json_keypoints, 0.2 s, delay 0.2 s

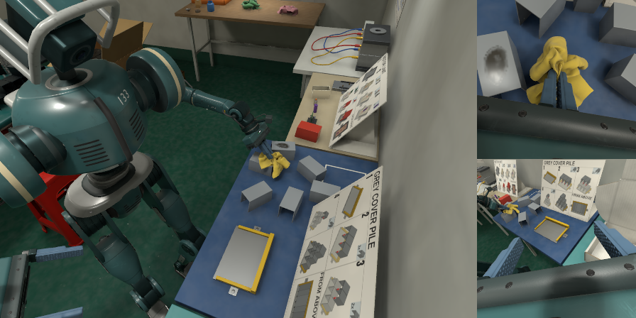R 327 -252 335, 49 80 -35, 86 -52 1, 110. L 304 455 75, 63 6 -77, 8 -100 -2, 4. Base. Camera 700 -232 826, -45 56 -70, 80 60 -4
{"right": {"points": [268.7, -348.3, 376.5, 271.7, -218.6, 334.1, 383.0, -285.7, 335.9]}, "left": {"points": [228.1, 447.4, 167.8, 304.9, 442.9, 74.9, 303.1, 466.4, 75.3]}, "base": [0.0, 0.0, 0.000]}

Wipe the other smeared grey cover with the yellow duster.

{"right": {"points": [269.0, -348.2, 376.4, 272.0, -218.5, 334.0, 383.3, -285.6, 335.8]}, "left": {"points": [228.3, 448.8, 178.0, 304.7, 445.9, 85.0, 303.2, 465.8, 85.3]}, "base": [-0.2, 0.1, 0.000]}
